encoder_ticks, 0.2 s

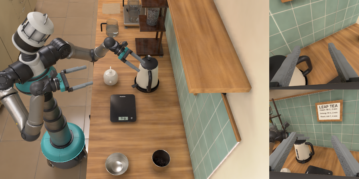R joints 58 12 -24 131 -118 73 30, 357 102 490, 36 93 -7, 90 -37 -24, 80. L joints -2 44 44 131 -137 83 14, 399 460 315, 87 26 -42, 29 -96 1, 64. Torso joints 351. Camera 1018 -351 1386, -39 48 -79, 74 67 4
2709,2183,1780,3533,707,2877,2389,80,2031,2550,2550,3533,489,2989,2212,64,351

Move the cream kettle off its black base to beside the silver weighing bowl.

2709,2183,1779,3533,707,2877,2389,80,2002,2546,2462,3533,380,3014,2257,64,352
